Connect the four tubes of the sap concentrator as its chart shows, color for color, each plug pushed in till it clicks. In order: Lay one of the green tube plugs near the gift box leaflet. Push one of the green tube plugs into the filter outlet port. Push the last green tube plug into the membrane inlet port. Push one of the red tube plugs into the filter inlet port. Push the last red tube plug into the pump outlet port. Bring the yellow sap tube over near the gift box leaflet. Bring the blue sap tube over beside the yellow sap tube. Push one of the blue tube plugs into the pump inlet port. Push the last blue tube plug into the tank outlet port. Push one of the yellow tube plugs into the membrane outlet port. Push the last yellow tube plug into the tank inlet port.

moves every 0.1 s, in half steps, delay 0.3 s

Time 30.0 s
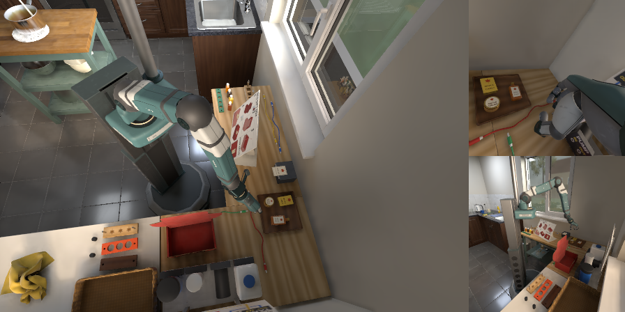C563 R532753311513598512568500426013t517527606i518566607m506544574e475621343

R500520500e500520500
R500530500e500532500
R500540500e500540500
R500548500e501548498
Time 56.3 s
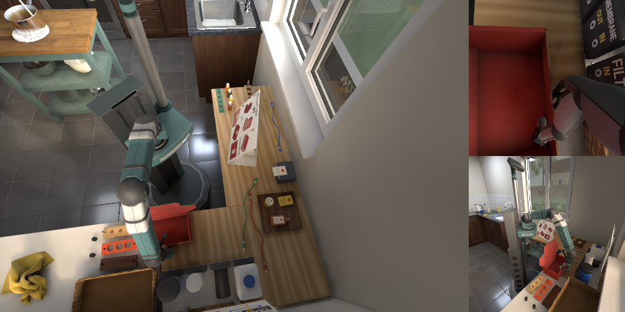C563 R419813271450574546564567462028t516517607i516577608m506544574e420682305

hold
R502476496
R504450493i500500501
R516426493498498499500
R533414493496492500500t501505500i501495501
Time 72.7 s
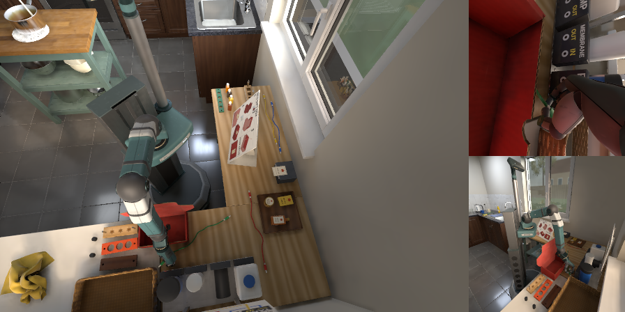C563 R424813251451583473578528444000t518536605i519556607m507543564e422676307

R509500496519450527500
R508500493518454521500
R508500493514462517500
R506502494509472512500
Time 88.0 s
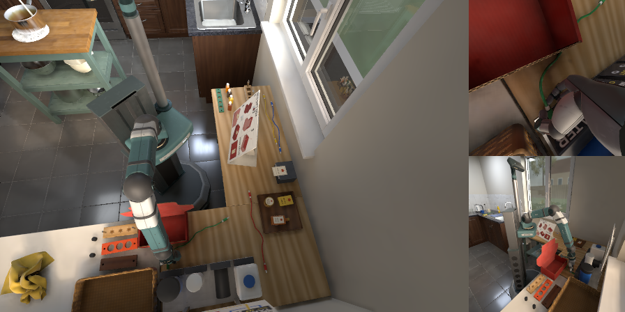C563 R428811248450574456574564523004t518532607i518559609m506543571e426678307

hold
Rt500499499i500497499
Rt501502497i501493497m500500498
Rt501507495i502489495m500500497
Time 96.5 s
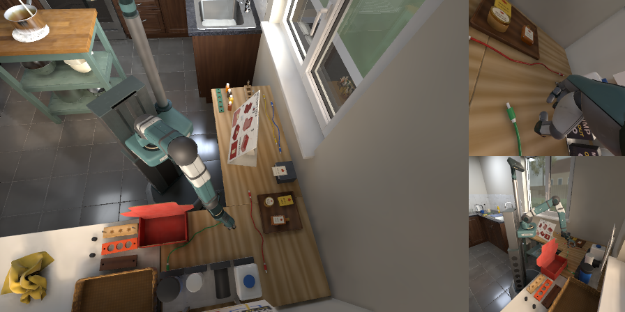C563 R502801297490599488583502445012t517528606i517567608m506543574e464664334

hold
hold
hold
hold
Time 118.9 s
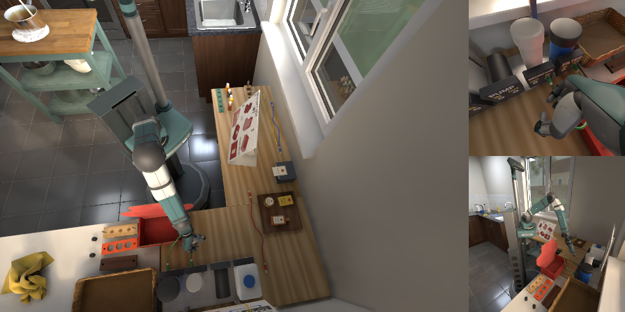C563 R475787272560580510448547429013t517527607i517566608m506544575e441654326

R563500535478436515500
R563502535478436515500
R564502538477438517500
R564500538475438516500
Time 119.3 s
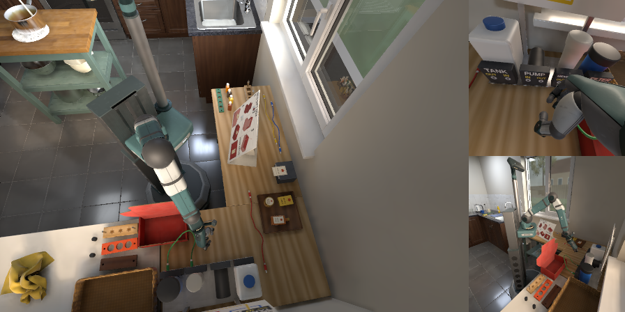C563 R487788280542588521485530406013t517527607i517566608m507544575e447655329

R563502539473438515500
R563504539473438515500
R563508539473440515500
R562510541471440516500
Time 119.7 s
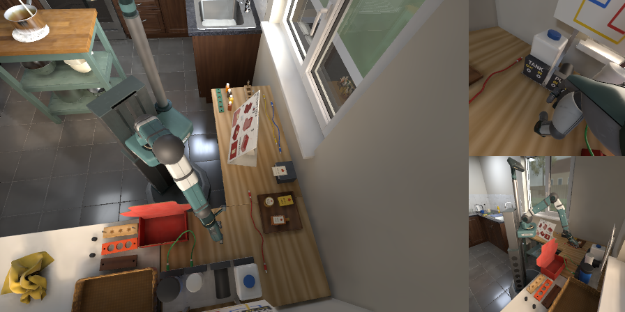C563 R499788287521596519528513405013t517527607i517566608m506544575e455656333

R564512542469440515500t500504499i500496499m500500499
R564516542469440515500t500501500i500499500
R563522544469440515500t500505498i501495498m500500498
R564524542467442514500t500499500i500501500m500500501
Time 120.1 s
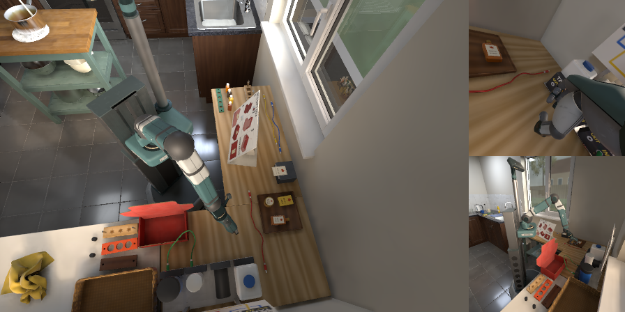C563 R512790294503600503567500426013t517527607i517566608m506544575e462658338

R563528544465442513500i500501501
R563530544464444512500t500498501
R557532541467450509500
R551530535470456509500
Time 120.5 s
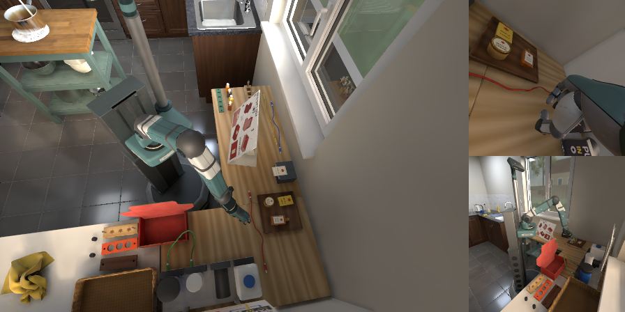C563 R525795302496598478593496463008t517530606i518564607m507544574e471665343

R538524526477466505500
R525516521484476505500
R514508512492488502500
R506502506
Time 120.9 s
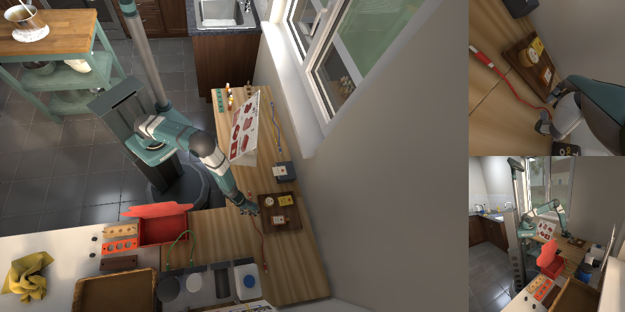C563 R537801309501589455600499500010t517529606i518565608m507544575e479672347

hold
hold
hold
hold
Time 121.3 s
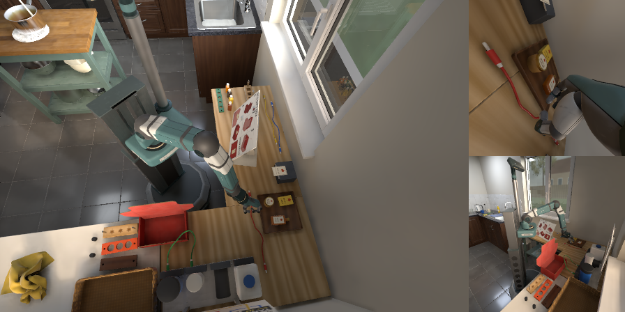C563 R539803311504587450600500507010t517529606i518565608m507544575e480674348

hold
R501524498
R503548499
R503564499
R503564499
R500554500
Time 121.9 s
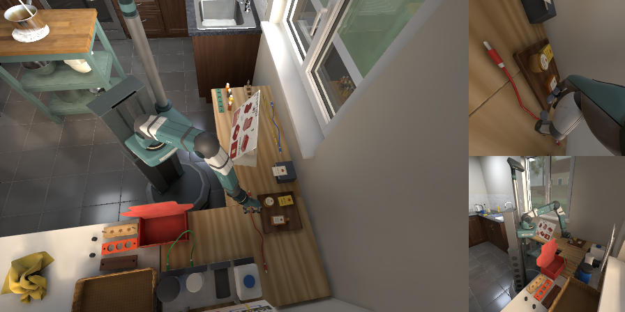C563 R540808311503587451600500507010t517529606i518565608m507544575e481678347

R500538500t500505500i500495500
R500522500
Ri500495500
R500502500i501495500
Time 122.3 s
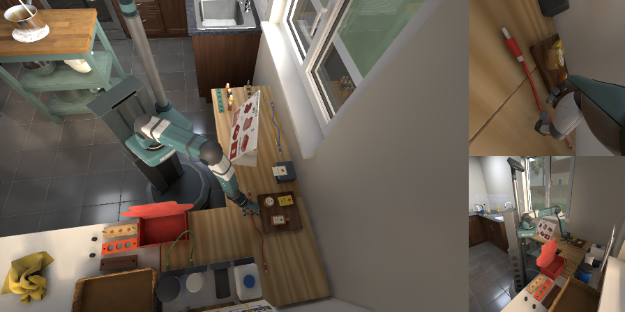C563 R540819310503587451600500507009t517530606i518564608m507544575e484689346

R499502502t500501500i501495500
R499504502t500502500i501495500
Rt500503500i500495500
Rt500503500i500495500
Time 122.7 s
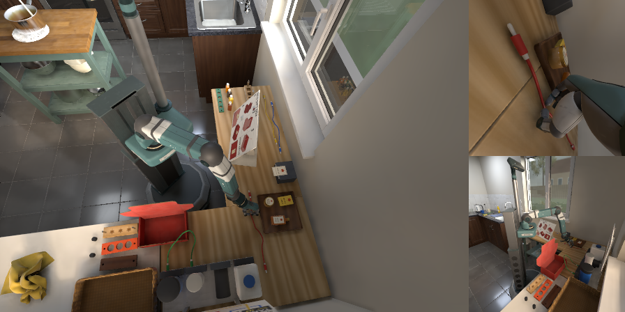C563 R540821310504587450600500507001t517534606i519557608m507544575e484690345

R498502504t500503500i500495499
R497498519502498501500t500503500i501495499
R495494538504498500500t500505499i501495498
R494494556507498499500t500501499i500499499
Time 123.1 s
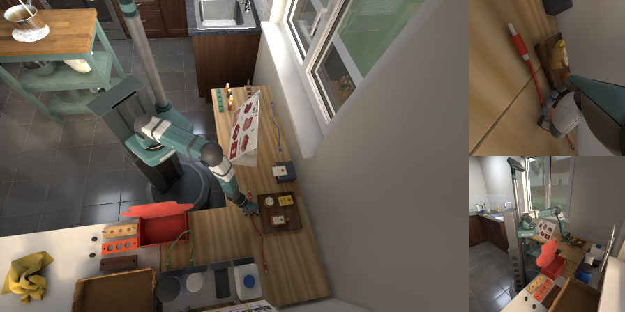C563 R540821311504587450600500507000t517537607i519553608m507544575e484690346

R493498567509496500500t501503498i501496497m500500499
R491500570509496500500t500506497i501494496m500500497
R491500570509496500500t501507496i502493495
R493500571509496500500m500500497
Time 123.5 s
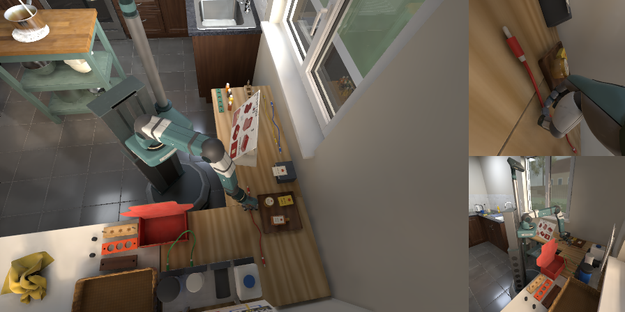C563 R539820322504589455600500509000t518537607i519552609m507544575e486687350

R493502567508496502500i501492495m500500497
R493504553508496502500t500507496m500500497
R497506539t500508496m500500497
R498504520m500500497
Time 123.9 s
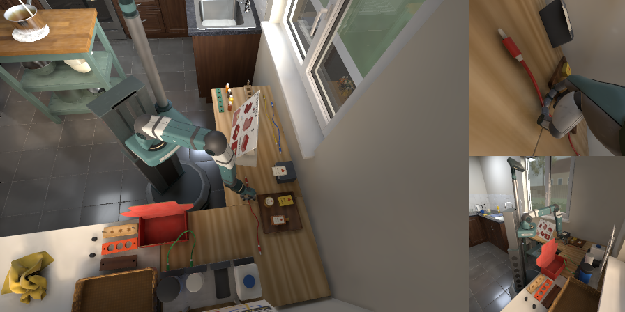C563 R537820337505592460599500512000t518537607i521552609m507544571e488685357

R501502507502500501500m500500497
R501502503m500500497
Rm500500497
Rm500500497
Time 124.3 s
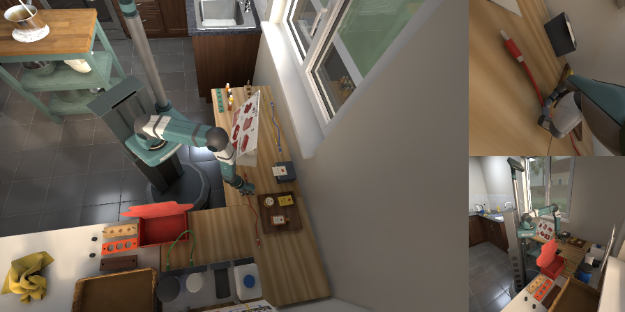C563 R536821342505593463599500513000t517537607i519552609m507544567e489684360

Rm500501498
hold
Rt501504497i501497497m500500502
Rt500496500i499507499m500499504
Rt500491499i498513499m500497509
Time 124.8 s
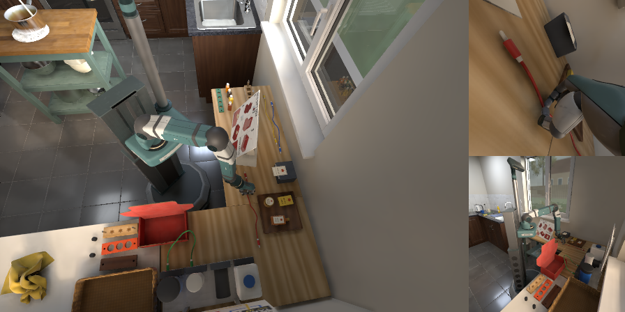C563 R536821342505593463599500513000t517537607i519552609m507545563e489684360

Rt500490501i498514500m499499508
Rt500493500i499509500m500498504
Ri500503500m500501503
Rm500501502
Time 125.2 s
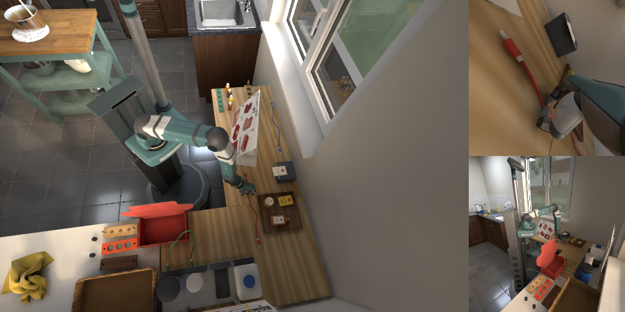C563 R536821342505593463599500513008t517530606i518564607m507542571e489684360

R500496500
R498478499
R500456496
R504440480498502499500
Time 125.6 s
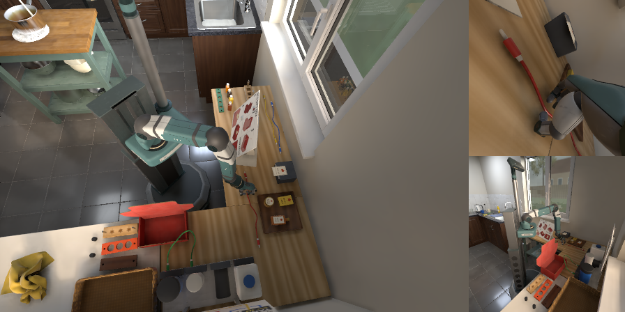C563 R536821342505593463599500513013t518527606i518567608m506543574e489684360

R510436457496504498500
R514454430496508500500
R517476407496510500500
R520490397494510499500
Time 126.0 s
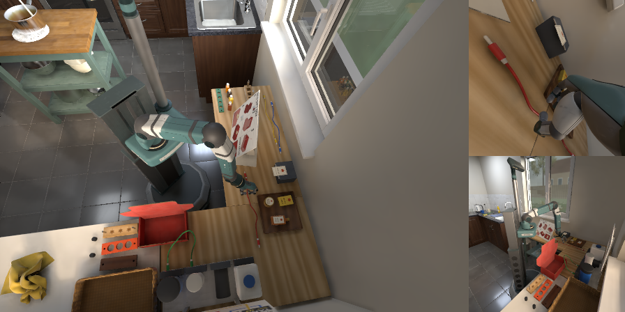C563 R537809338505592461599499512013t518527606i518567608m506543574e485674359

R521494395494510499500
R520494397493508501500
R519494396491508500500
R519494396492508498500
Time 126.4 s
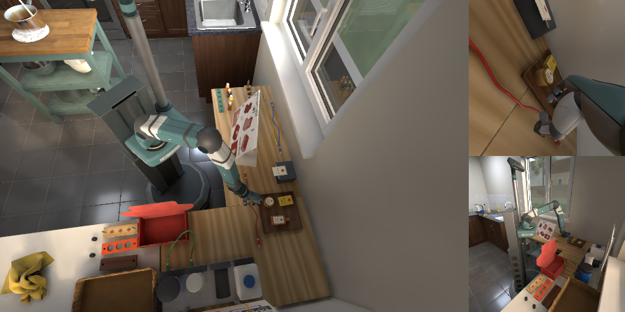C563 R542806317502590457600500504013t518527606i518567608m506543574e482675350

R519494396493508501500
R520492397493506501500
R518494400491506500500
R517496411493504501500
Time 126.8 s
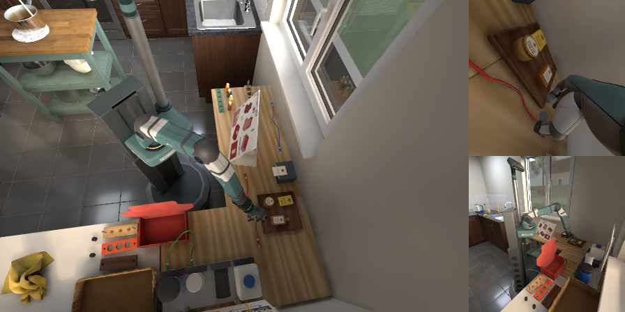C563 R546805294499588453600500498013t518527606i518567608m506543574e479681342

R515494424494504499500
R511494442496502500500
R508496461496502500500
R502500480
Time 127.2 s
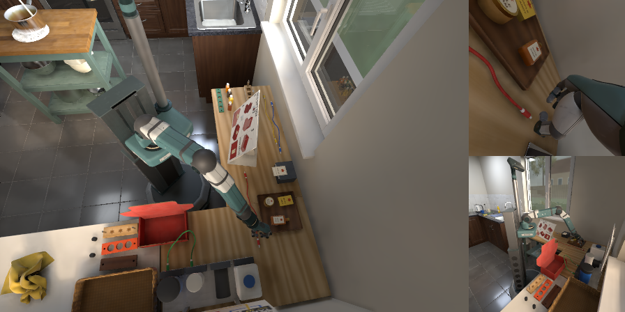C563 R550803275497586449600500494013t518527606i518567608m506543574e477689335

R499500493
hold
hold
hold
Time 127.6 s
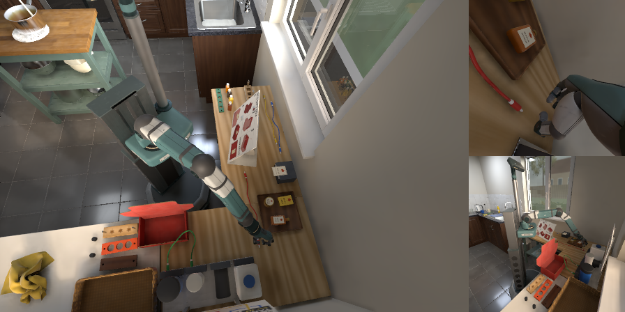C563 R551803269497585447600500493013t518527606i518567608m506543574e477692334

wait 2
R497522505502500501500t500502500i500498500
R492548510t500505499i500496499m500500498
R491564511503502499500t500502499i500498499m500500499
R492564510t500499500i500501500m500500501
R494554506
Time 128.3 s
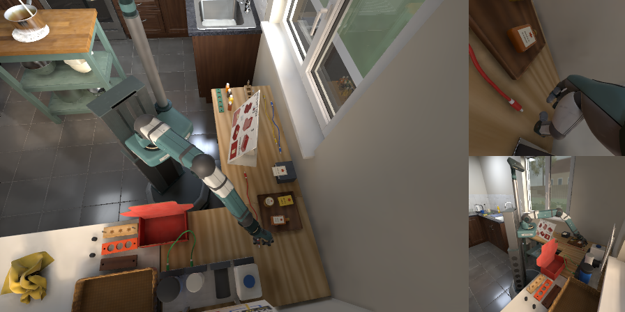C563 R550806270496585448600500493012t518528606i518566607m506543574e477696333

R498538504t500503501i500496501
R499522502i500496501
Rt500504500i500495500
R500502500t500503500i501495500
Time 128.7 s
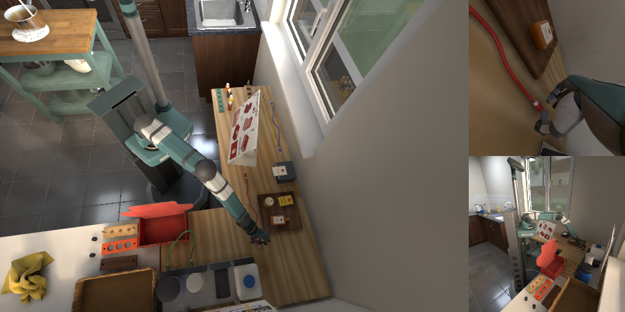C563 R549819272496586449600500492011t518529606i518566607m506543574e478705333

R500502500i501495500
R500504500t500498500i500499500
Rt500502498i500497497m500500498
Rt501506496i501493495m500500497
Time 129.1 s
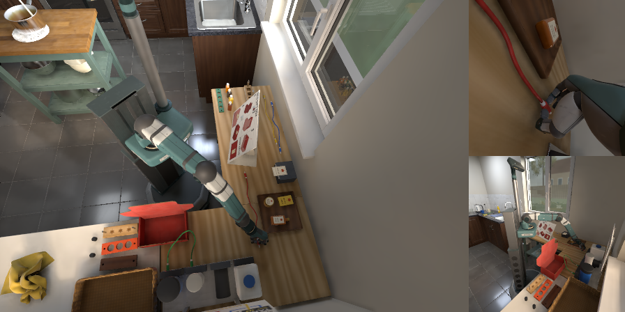C563 R549821272496586448600500493004t518533607i518560608m506543574e478706333

Rt501508496m500500497
Rt501503499i501496499m500500497
Rm500500497
Ri501496498m500500497
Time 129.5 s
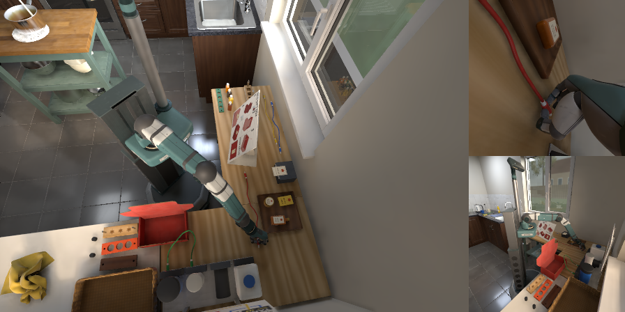C563 R549821272496586448600500493002t518534605i518558607m506543572e478706333

Rt500504498i501494497m500500497
R500496500t500505497i501493496m500500497
R496478500t500507497i501492496m500500497
R486456497501500503500t500507496i501492495m500500497
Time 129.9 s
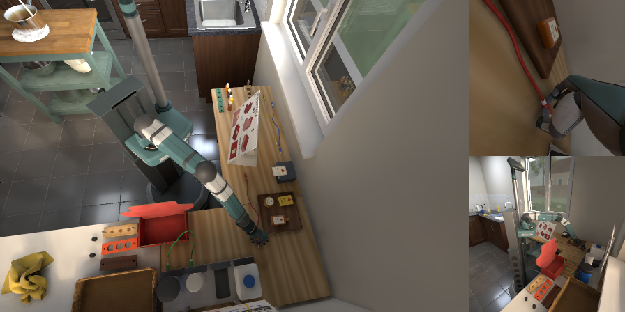C563 R549821272496586448600500493002t518534605i519559607m506544568e478706333

R457450490502502505500t501510496i502489495
R428458485501504510500m500501498
R409472482504506514500t501510495i502488494
R397480480504506514500
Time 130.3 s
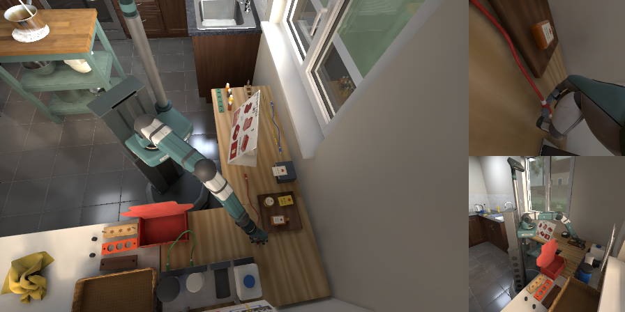C563 R545814271494586449600502492002t518534606i518559608m506544564e476697332

R392484477503506515500
R392484477505508516500
R392486477506508515500
R390486476506506515500
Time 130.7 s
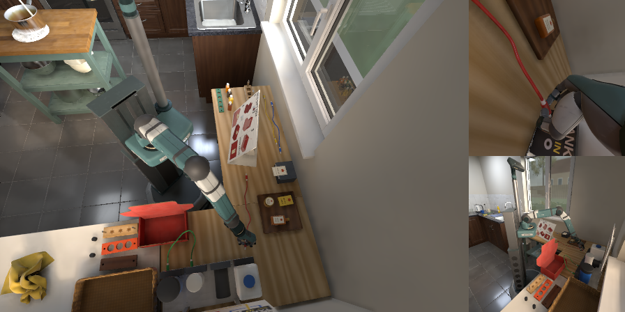C563 R523809268484585451599512488002t518534606i518558608m506545563e469685328

R389486478503506515500
R389486478503504515500
R390486476503504515500
R390488476504504514500
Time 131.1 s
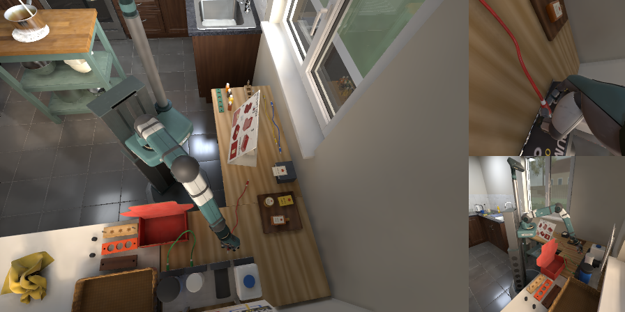C563 R500806263472585454596522484002t518534606i518558608m506545563e460676323

R390488476503504515500
R389488478505500516500
R389490478504494518500
R389494478503488520500
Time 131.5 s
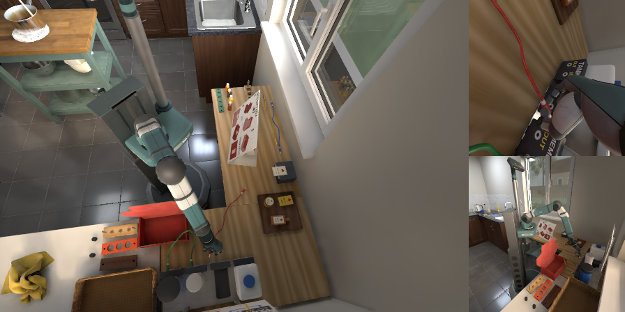C563 R477803259462582457593533482002t518534606i518558608m506545563e449670319

R388498479503482524500
R392506481503476524500
R414526482501470523500
R440546481500468521500
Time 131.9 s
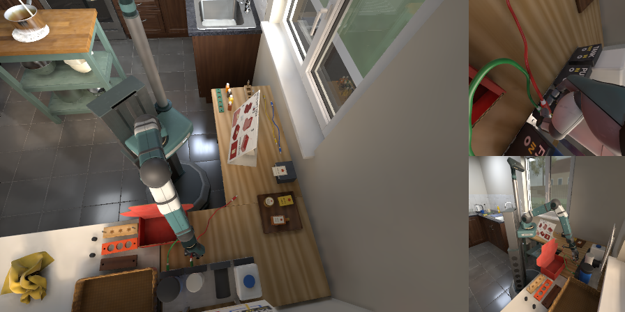C563 R453801254454576455588547490002t519534606i518558608m506545563e438667315

R468550484498474515500
R487540491500482509500
R496522495
R499508497499498502500
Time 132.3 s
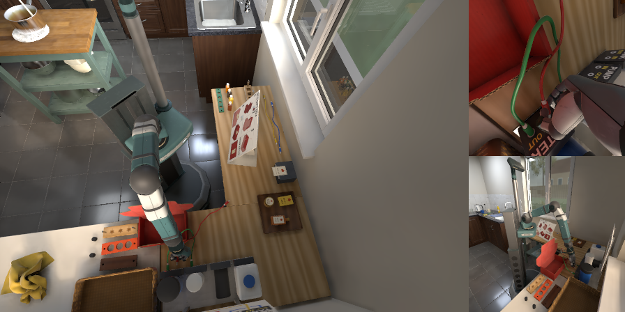C563 R440809250454570445580560508002t519534606i518558608m506545563e432674310

hold
hold
hold
hold
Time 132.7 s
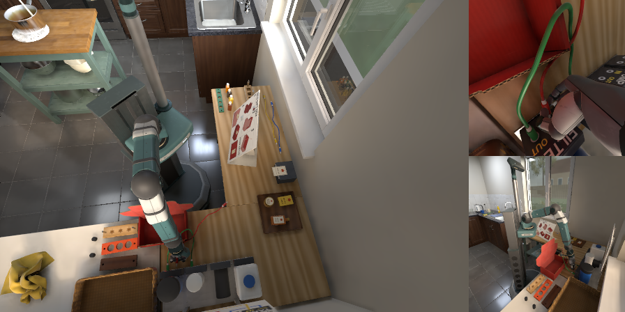C563 R439812250454569443578561511002t519534606i518558608m506545563e432677309

hold
R502496496498492504500
R505492491497488505500
R503494490498490504500
R501498489
R501500489
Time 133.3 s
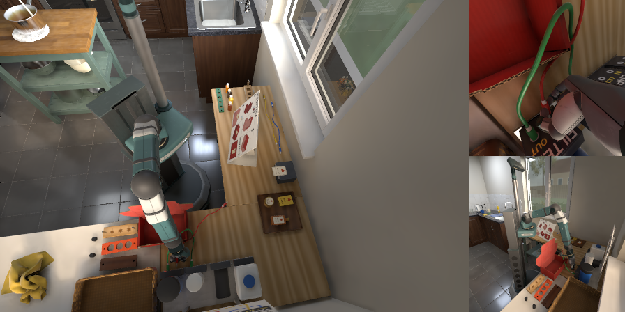C563 R440811249456567441577562513002t519534606i518558608m506545563e432677309

R501500489
R501500494
Rt499510495i503488493
hold
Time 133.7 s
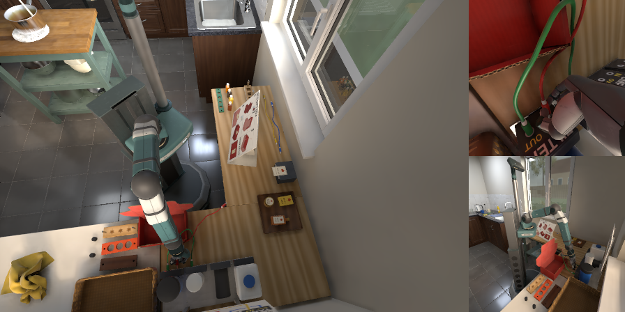C563 R440811247456567439576563515002t519534606i518558608m506545563e432677309

hold
R500500500
hold
hold
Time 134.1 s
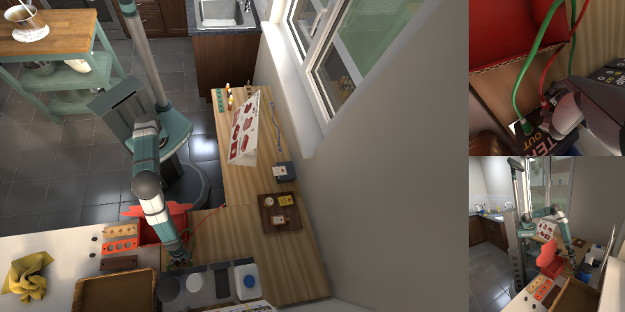C563 R440811246456567439576563515001t517534605i527556608m506545563e432677309

Rt504509496
hold
hold
hold
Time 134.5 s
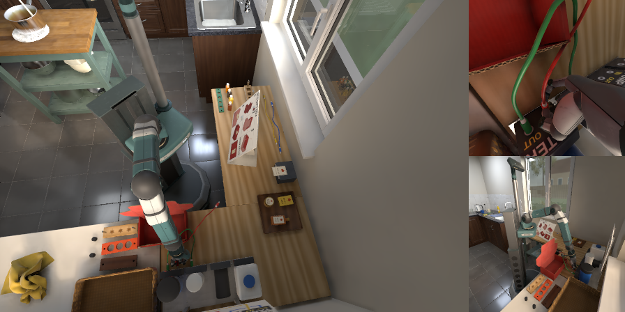C563 R440811246456567439576563515000t516535605i527555608m506545563e432677309

Rt505510496i494490492
hold
hold
hold
